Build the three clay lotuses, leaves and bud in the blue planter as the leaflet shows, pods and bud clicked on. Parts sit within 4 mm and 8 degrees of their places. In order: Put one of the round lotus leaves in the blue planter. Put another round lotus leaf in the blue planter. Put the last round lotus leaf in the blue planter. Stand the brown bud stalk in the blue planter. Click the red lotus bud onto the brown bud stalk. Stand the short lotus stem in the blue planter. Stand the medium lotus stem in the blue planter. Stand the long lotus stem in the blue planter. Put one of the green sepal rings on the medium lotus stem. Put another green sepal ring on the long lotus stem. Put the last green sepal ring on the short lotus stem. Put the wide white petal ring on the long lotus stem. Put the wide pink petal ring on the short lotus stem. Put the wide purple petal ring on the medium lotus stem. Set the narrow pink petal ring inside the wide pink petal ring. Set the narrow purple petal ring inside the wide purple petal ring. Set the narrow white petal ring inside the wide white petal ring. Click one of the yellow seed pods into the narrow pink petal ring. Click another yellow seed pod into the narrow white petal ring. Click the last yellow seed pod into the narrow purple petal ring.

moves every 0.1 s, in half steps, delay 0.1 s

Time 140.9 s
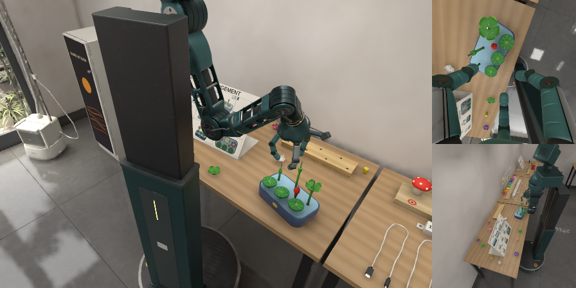C537 R556649425500600500417500444066t500440653i528516653m472516652e497630449

R435546550502488500500
R430554558502488502500
R428558559500488502500
R428560559500488500500
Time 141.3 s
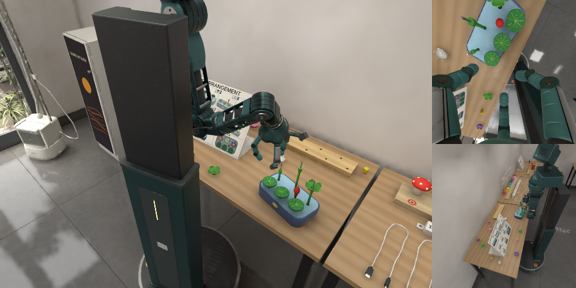C537 R542659436500600500423500436066t500440653i528516653m472516652e480634461

R428558559500490498500
R427558561500490500500
R427560561500492500500
R430560560500492500500
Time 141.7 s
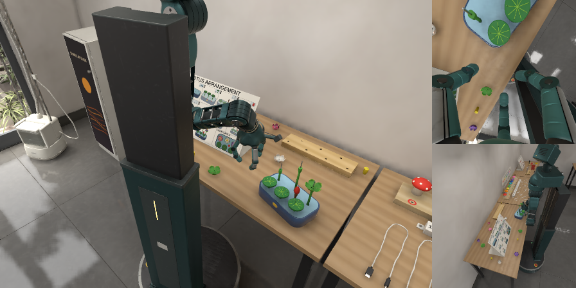C537 R526672449500600500428500431066t500440653i528516653m472516652e460632476

R430562560500492500500
R430562560500492500500
R428562557500492500500
R430560556500492500500
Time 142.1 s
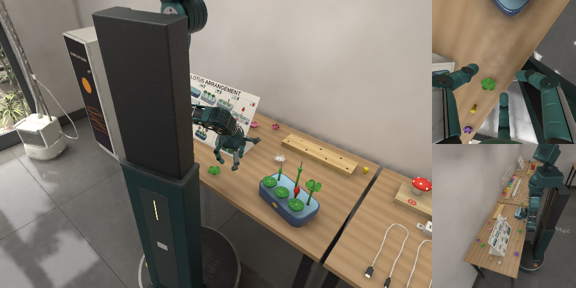C537 R511685462500600500432500427066t500440653i528516653m472516652e442624487

R437558553500492500500
R449554542500494500500
R461546530500496500500
R477534517502496500500
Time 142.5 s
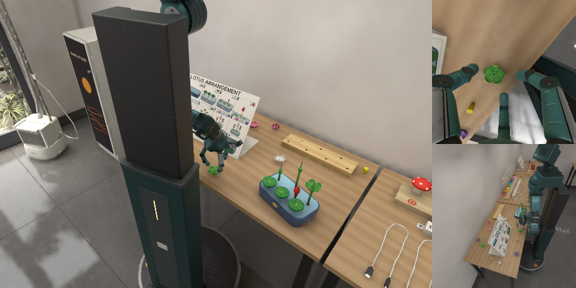C537 R498697472500600499436499423066t500440653i528516653m472516652e431618487

R491522507
R500512502
hold
hold
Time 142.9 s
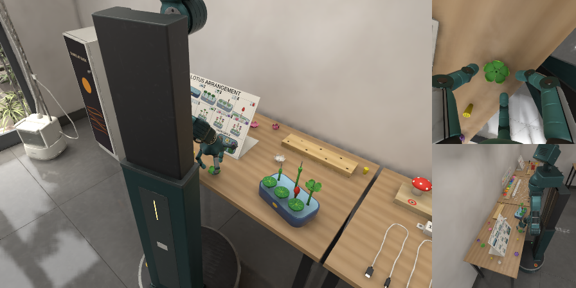C537 R496702474500600500437500422066t500440653i528516653m472516652e431618488

hold
R500504502
R500512502500502498500
R501522504498504498500
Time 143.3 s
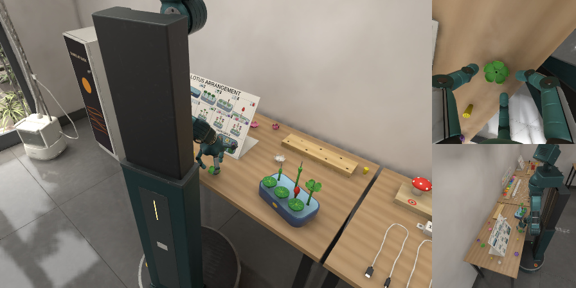C537 R496702474500600500437500422066t500440653i528516653m472516652e431618488

R501528504498506500500
R500524502500504500500
R500514500
R500506502
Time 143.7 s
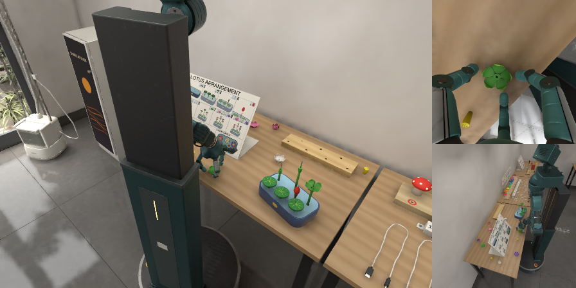C537 R496707474500600500434500424066t500440653i528516653m472516652e430619483

hold
hold
R500500500
hold
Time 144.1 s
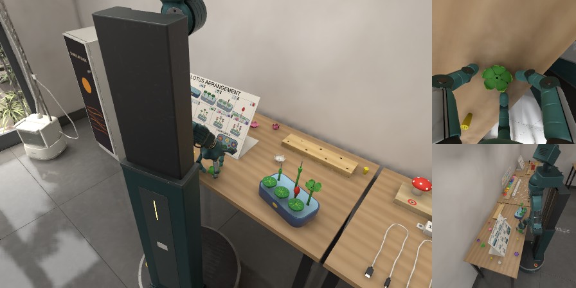C537 R496708475501600500435500424066t500440653i528516653m472516652e430619482

Rt500508500i497498501m502499501
hold
Rt500506500i497498500m502499501
Ri496497499m503498500
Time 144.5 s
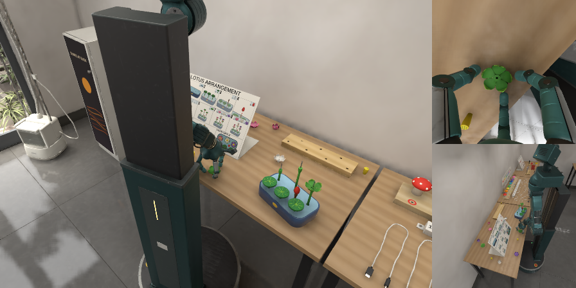C537 R496708475501600500435500424059t500447653i526515654m473516653e430619482

Ri495497499m504498500
Rm504498500
Rm504498500
Rm503498499
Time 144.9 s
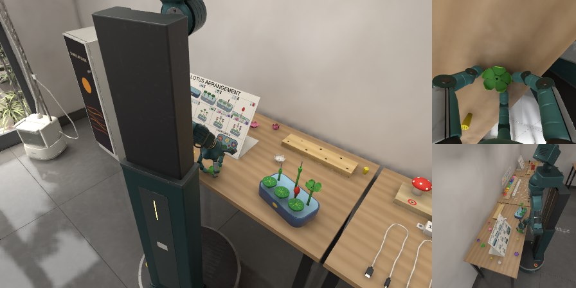C537 R496708475501600500435500424053t500448653i522513653m477514653e430619482

Ri497498500m505497499
Rt500501500m506497498
Rt500502500i496497499m506497498
Rt500503499
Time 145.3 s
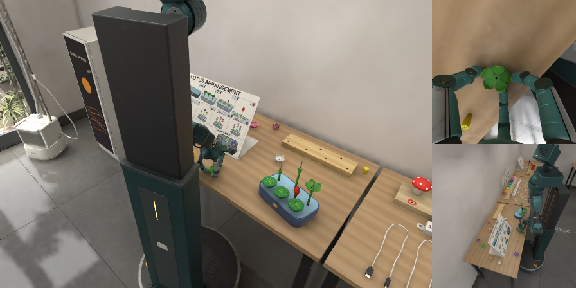C537 R496708475501600500435500424050t500447653i521512653m480512653e430619482

Rt500505499
Rt500506499i498499498
R500494500m503498499
R500484500
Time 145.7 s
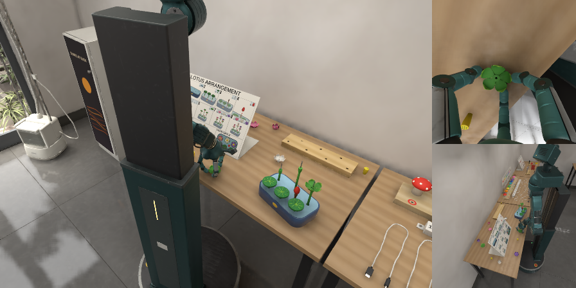C537 R496708475501600500435500424049t500448652i520512653m480512653e430619482

R505468497
R513452494500502500500
R533440485500508500500
R553434474500512502500
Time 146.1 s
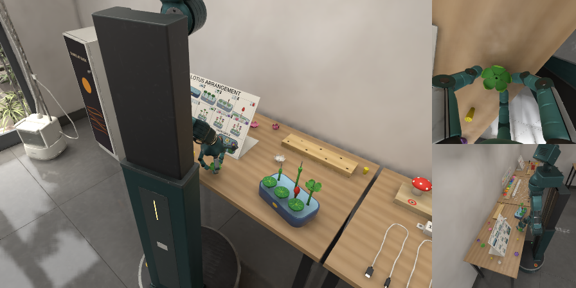C537 R498700474501600500434500425049t500448652i521512652m480512653e429618483

R570434465500516502500
R581436462500516500500
R583436461500518500500
R584438459500518500500
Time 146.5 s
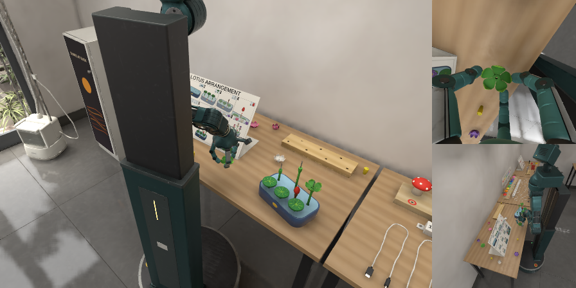C537 R514685466500600500425500433049t500448652i521512652m480512653e441626479

R584440459500518500500
R584440459500518500500
R586440459500520500500
R586442457500520500500
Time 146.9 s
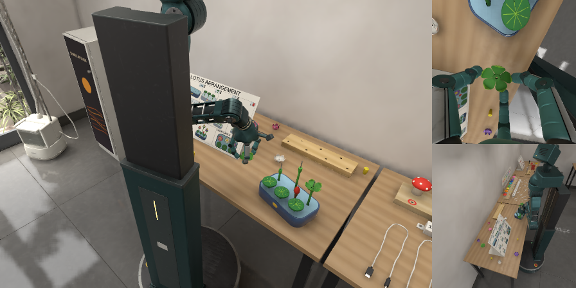C537 R531672457500600500417500444049t500448652i521512652m480512653e461633471

R586442457500518500500
R586442459500518500500
R586442459500520500500
R584444459500520500500
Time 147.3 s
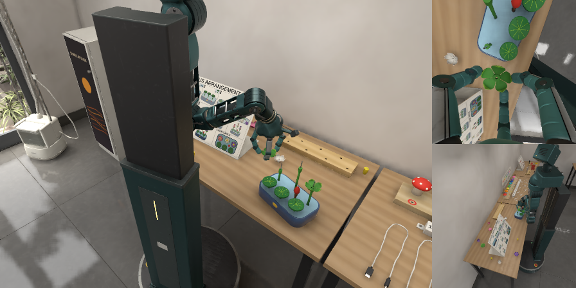C537 R550660448500600500410500457049t500448652i521512652m480512653e484634461

R581448460500518500500
R575454463498516500500
R562466469498514500500
R546478477500512500500
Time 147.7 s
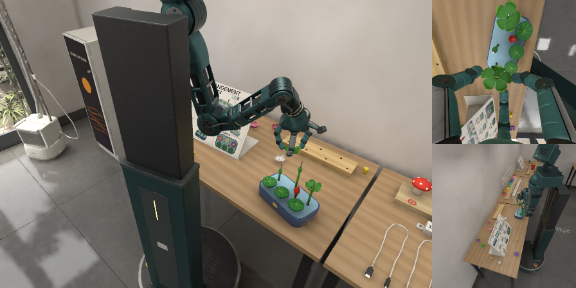C537 R567649440500600500405500469049t500448652i521512652m480512653e502630454

R527494486
R513506494
R504508499498502498500
hold
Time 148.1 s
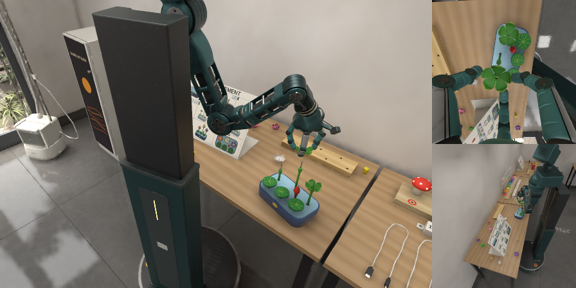C537 R572648437499600500404499473049t500448652i521512652m480512653e505629453

hold
hold
R500506498
R500512498
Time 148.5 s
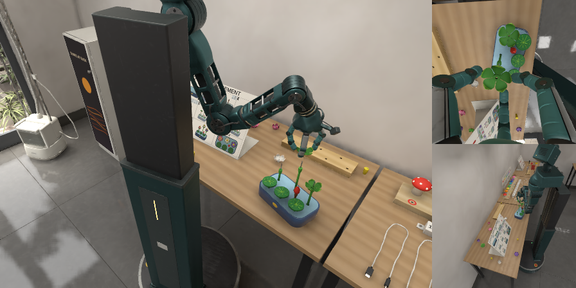C537 R572649438500600500403500474049t500448652i521512652m480512653e505629453

R500524498502498500500
R500532500504498499500
R500534500504498499500
R500530500
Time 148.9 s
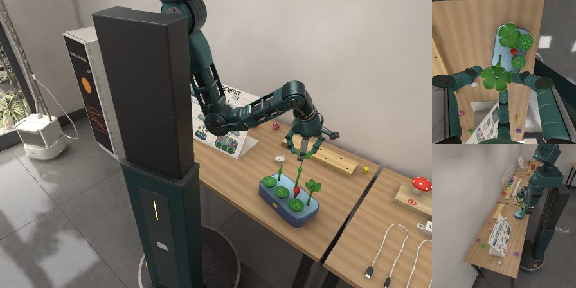C537 R572654437500600502404501473049t500448652i521512652m480512653e502630454

R500524498
R500520500
R500520500
R500522500
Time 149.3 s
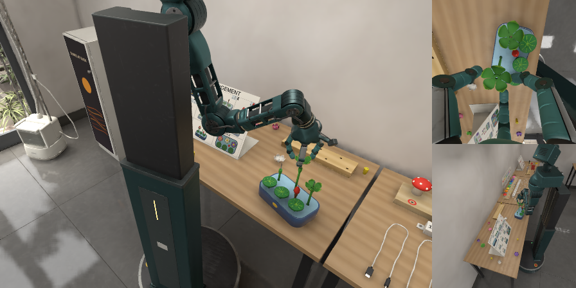C537 R573659437500600502404501473049t500448652i521512652m480512653e500631454

R500524500
R500526500
R498522502
R498516502
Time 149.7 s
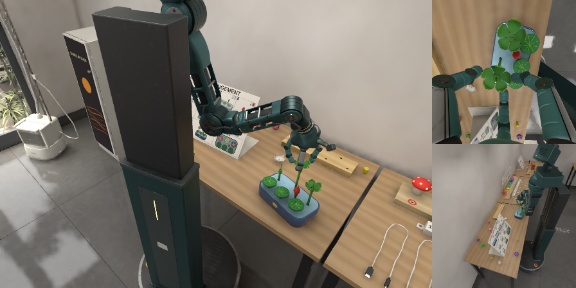C537 R573665437500600502404501473049t500448652i521512652m480512653e498631455

R500508500
hold
hold
hold
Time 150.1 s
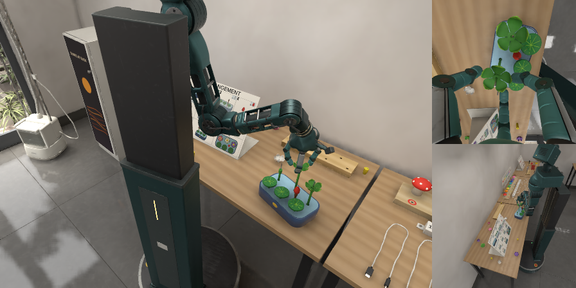C537 R573666437501600502404501473049t500448652i521512652m480512653e498631455

Rt500491499i503501499m497501499
hold
Rt500491499
Rt500497500i504502500m497502500
Rt500500501i505503501m496502500
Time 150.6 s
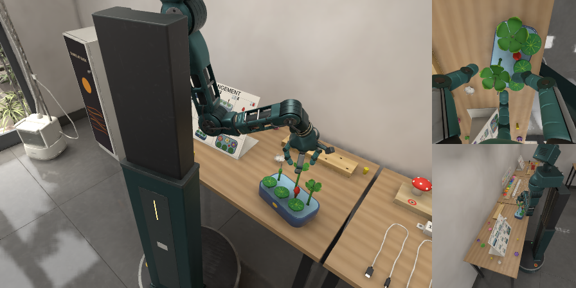C537 R573666437501600502404501473059t500439651i523513651m477513652e498631455

Rt500502501i505503501m496503500
Rt500502501m495503501
Ri502501501m497502501
hold
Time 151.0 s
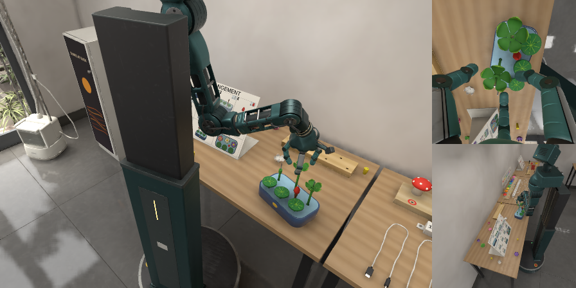C537 R573666437501600502404501473065t500440652i528516652m473516652e498631455

hold
hold
R500494500
R500486500
R500472500
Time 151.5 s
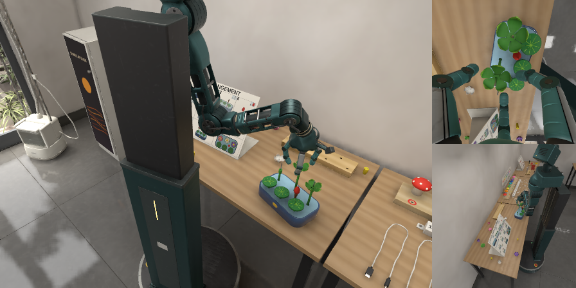C537 R573665437501600502404501473067t500441652i529517653m472516653e498631455

R500462500
R498458502
R491460505
R476468510500498502500
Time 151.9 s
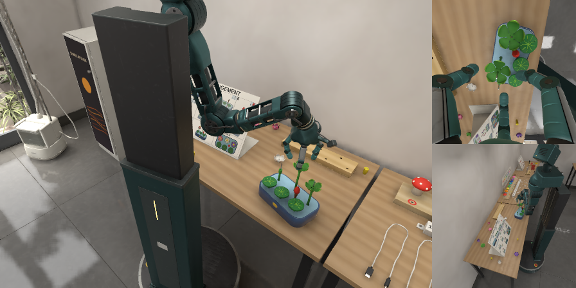C537 R572657437501600502404501473067t500441652i529517653m472516653e501630454

R461480516498498502500
R444496523498498502500
R428508529498496502500
R424518532
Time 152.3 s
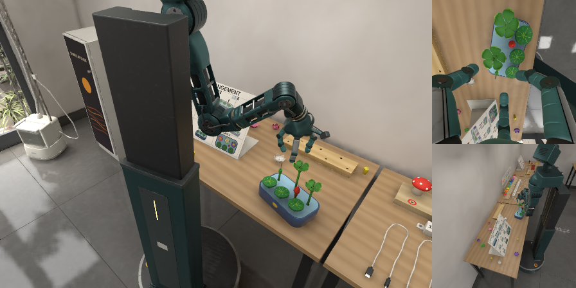C537 R563654441500600500404500471067t500441652i529517653m472516653e492633458

R426524531500496500500
R439528525
R455526517
R474522510500498502500
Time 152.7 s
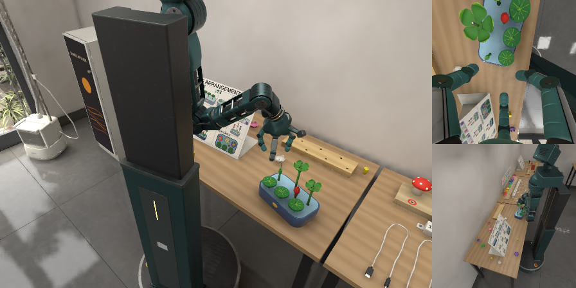C537 R548659447500600500405500469067t500441652i529517653m472516653e477635464

R489518504
hold
hold
R500500500
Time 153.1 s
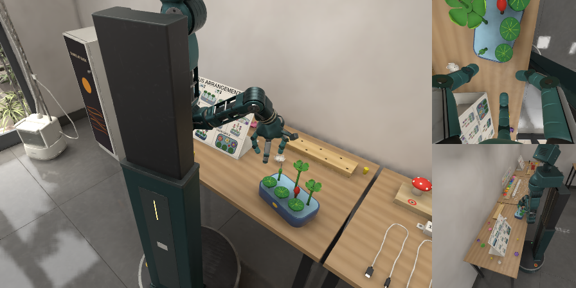C537 R546662448500600500405500468067t500441652i529517653m472516653e475635465

hold
B500500501
B500500505
B499500514
B498500525
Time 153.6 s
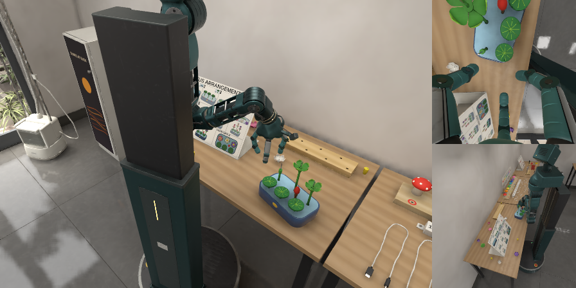C537 R546662449500600500406500467067t500441652i529517653m472516653e474635465

R500500502 B497500535
B496500543
B495500552
B494500560
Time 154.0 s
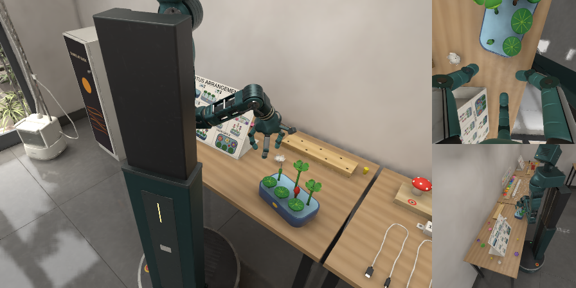C537 R544663458500600500411500455067t500441652i529517653m472516653e471635464

B494500566
B494500571
B493500576
R499500502 B493499580
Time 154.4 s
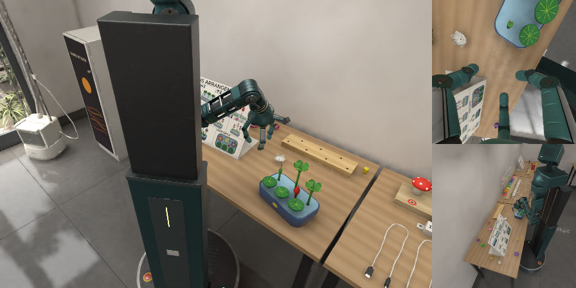C537 R539663471500600500422500438067t500441652i529517653m472516653e467635462

B493499582
B493499582
B492499581
B492499580
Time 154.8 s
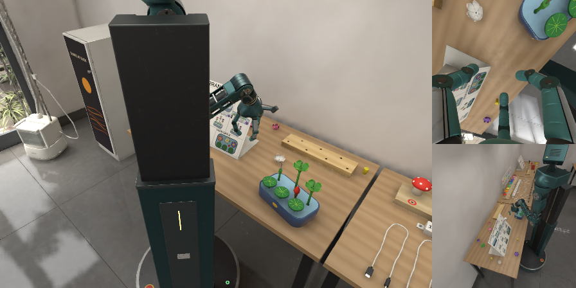C537 R530663484500600500439500421067t500441652i529517653m472516653e462635458

B493500577
B494500572
B494500567
B494500561
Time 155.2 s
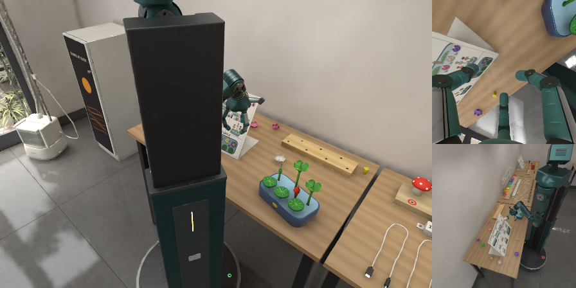C537 R519663494500600500458500409067t500441652i529517653m472516653e458635454

B495500553
B496500544
R502500499 B497500535
B498500525
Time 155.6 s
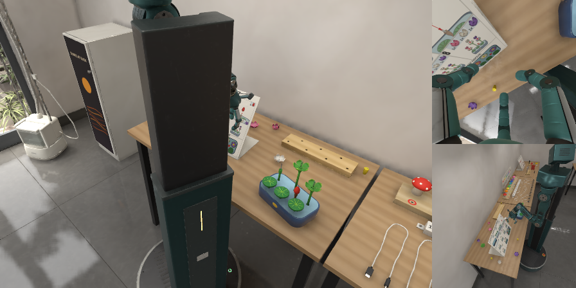C537 R512663499500600500471500404067t500441652i529517653m472516653e457635451

B499500515
hold
B501500496
B504500487
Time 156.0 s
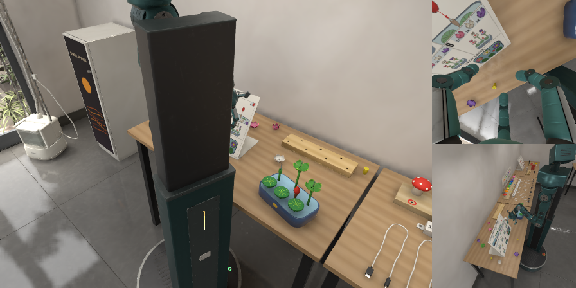C537 R510663500500600500473500404067t500441652i529517653m472516653e456635451

B506500477
R501500502 B509500469
B512499461
B514499454
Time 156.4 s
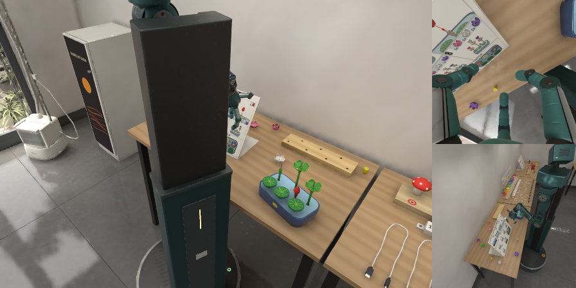C537 R514662499500600500465500406067t500441652i529517653m472516653e456635455

R500500500 B516499448
B518499442
B520499435
B521498430
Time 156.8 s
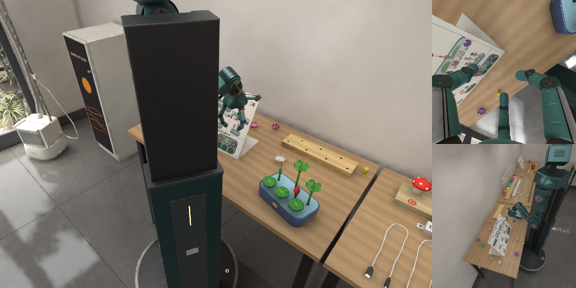C537 R521662497500600500450500414067t500441652i529517653m472516653e457635464

B522498426
B523498423
B525498421
B526498418
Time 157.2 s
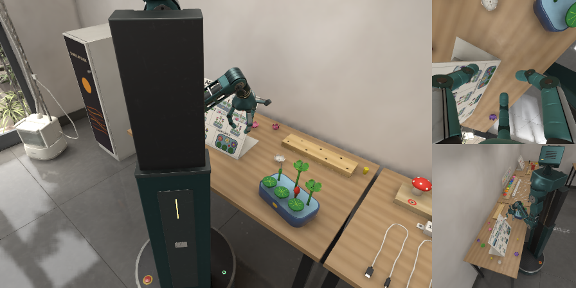C537 R530662492500600500431500427067t500441652i529517653m472516653e460635475

B526498417
B525498417
B525498418
B525498419
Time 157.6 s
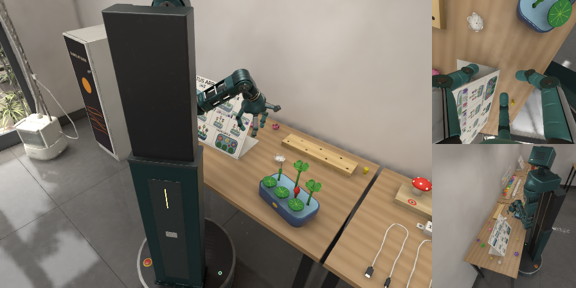C537 R538662486500600500415500447067t500441652i529517653m472516653e465635486

R501500498 B524498421
B523498425
B522498430
B520498435
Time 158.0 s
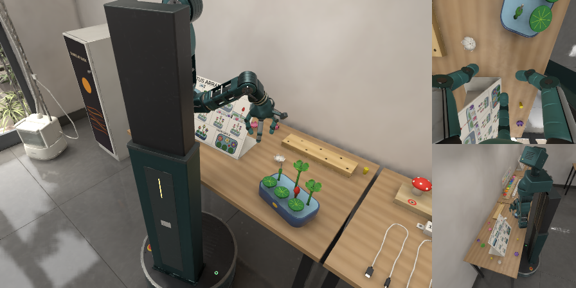C537 R544662478500600500405500467067t500441652i529517653m472516653e473635494

B518498440
B516498446
B515498453
B513499460
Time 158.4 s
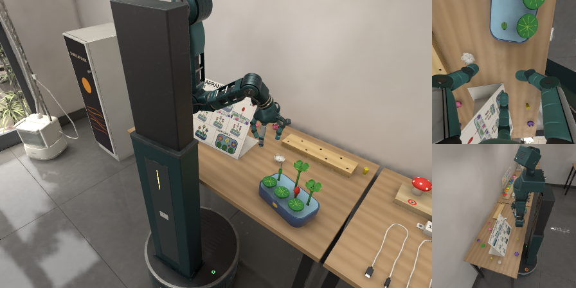C537 R547662471500600500401500484067t500441652i529517653m472516653e480635499

B510499468
R500500502 B507499475
B505499483
B502499491
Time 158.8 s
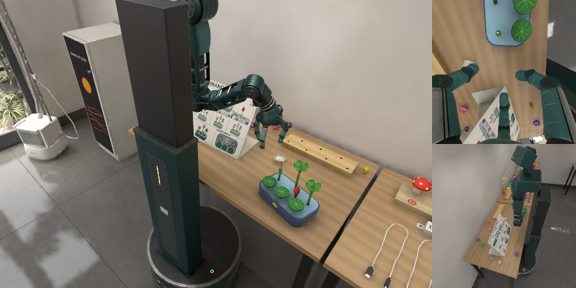C537 R548663468500600500400500491067t500441652i529517653m472516653e483635501

hold
hold
hold
hold
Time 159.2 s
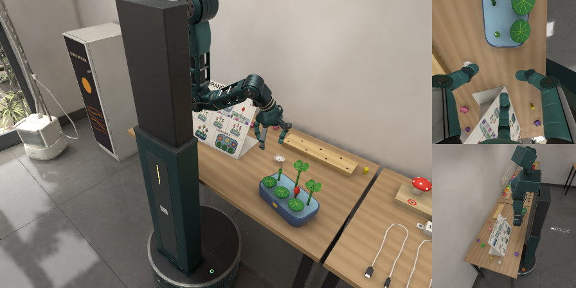C537 R548662467500600500400500492067t500441652i529517653m472516653e483635501

hold
R500494504500498500500 B500500500
R501484512500494500500
R502476530500488500500
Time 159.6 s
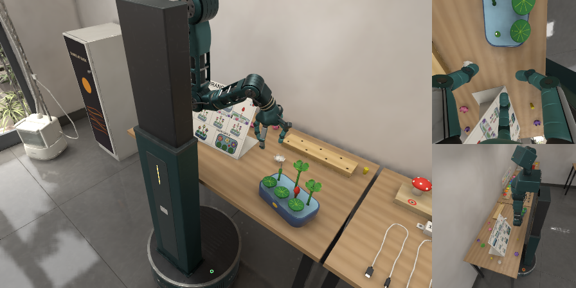C537 R548661469500600500401500490067t500441652i529517653m472516653e484635501

R504472548500480502500
R506466568500468502500
R509462584502460500500
R510460596504458500500
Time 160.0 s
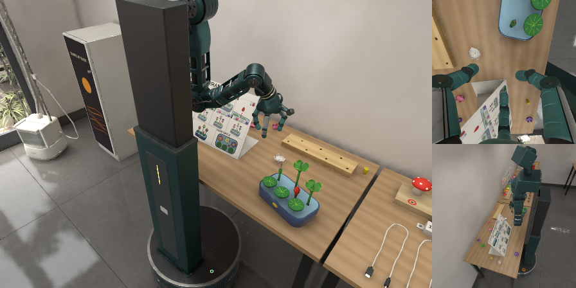C537 R549654482499600499405499469067t500441652i529517653m472516653e485635500

R510458599506458500500
R510458599508456499500
R510460601510456499500
R506462602510456499500
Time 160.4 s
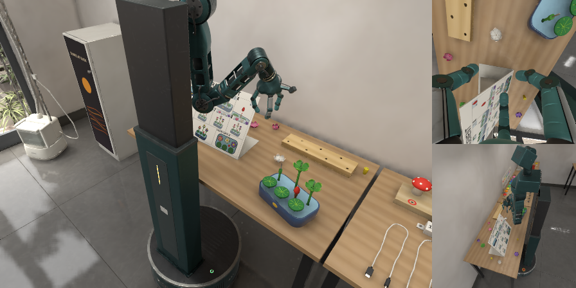C537 R551645504500600503420502440067t500441652i529516653m472516653e491634499

R501464604510456497500
R495468605510456495500
R487472605508456495500
R479484606506454498500
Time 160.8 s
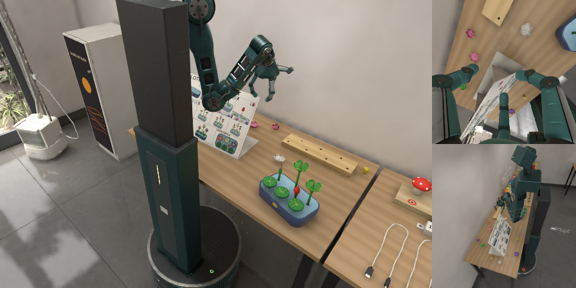C537 R550638526501600508443507418067t500441652i529516653m472516653e499633502

R472496605504450498500
R468512603500448498500
R464528599498446498500
R462542593496446498500
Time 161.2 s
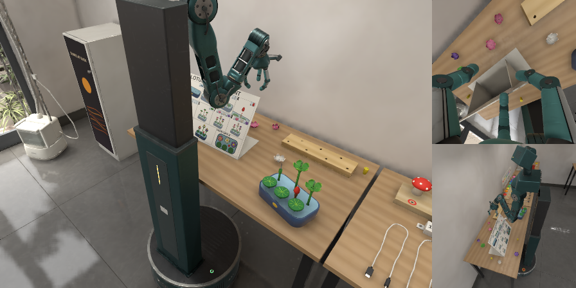C537 R543640548499600507478506403067t500441652i529516653m472516653e500633508

R459552588494446498500
R457562584492448499500
R456568578492448499500
R456570574494450500500
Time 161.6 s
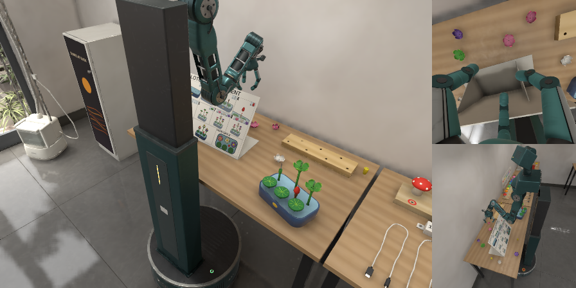C537 R534653566499600499517499402067t500441652i529516653m472516653e498633512

R456572574498450502500
R458572572500452502500
R458574570500454502500
R458576570502456504500
